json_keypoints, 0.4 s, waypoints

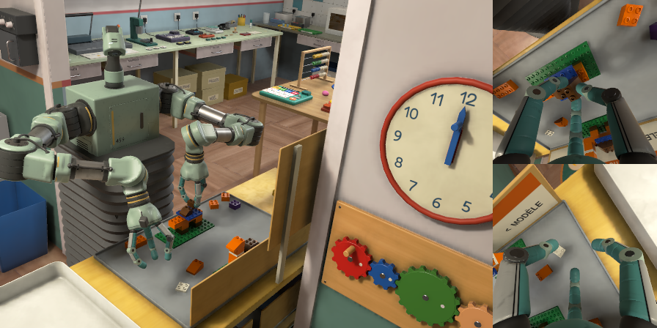R 568 -276 934, 48 -6 -88, -80 -45 -40, 59, tips 0 -37 147, 33 19 147, -33 19 147. L 398 36 918, 1 2 -100, -2 100 2, 22, tips 0 11 147, 21 -9 150, -22 -9 151. Base. Camera 1359 -930 1723, -55 71 -44, 76 64 8
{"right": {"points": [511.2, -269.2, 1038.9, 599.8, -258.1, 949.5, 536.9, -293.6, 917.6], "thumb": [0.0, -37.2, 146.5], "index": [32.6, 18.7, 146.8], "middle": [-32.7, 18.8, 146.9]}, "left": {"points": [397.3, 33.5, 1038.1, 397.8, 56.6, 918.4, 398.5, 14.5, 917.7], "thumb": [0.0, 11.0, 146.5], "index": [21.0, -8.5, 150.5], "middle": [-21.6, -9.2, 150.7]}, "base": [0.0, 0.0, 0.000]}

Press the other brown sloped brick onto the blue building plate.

{"right": {"points": [511.2, -269.1, 1038.8, 599.7, -258.1, 949.4, 536.9, -293.5, 917.6], "thumb": [0.0, -37.2, 146.4], "index": [32.4, 18.5, 146.8], "middle": [-32.6, 19.2, 147.4]}, "left": {"points": [397.0, 35.0, 1037.8, 397.6, 50.8, 918.1, 398.1, 23.3, 917.6], "thumb": [0.0, 9.7, 146.0], "index": [7.1, -6.0, 146.1], "middle": [-7.6, -6.3, 146.3]}}
